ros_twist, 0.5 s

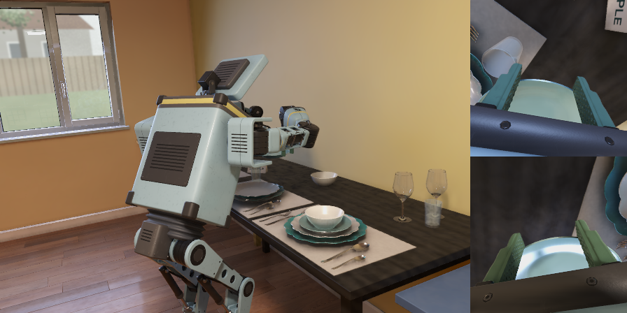R 629 -83 168, 1 6 -100, -99 11 0, 65. L 649 105 168, -1 -5 -100, 99 -11 0, 64. Base. Camera -1068 -1003 566, 79 58 -21, 58 -81 -7

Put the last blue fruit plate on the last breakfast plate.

right_twist: {linear: {x: 0.000, y: 0.000, z: 0.000}, angular: {x: 0.00, y: 0.00, z: 0.00}}
right_gripper: {position: 0.064}
left_twist: {linear: {x: 0.000, y: 0.000, z: 0.000}, angular: {x: 0.00, y: 0.00, z: 0.00}}
left_gripper: {position: 0.064}
cmd_vel: {linear: {x: -0.256, y: -0.137}, angular: {z: 0.171}}
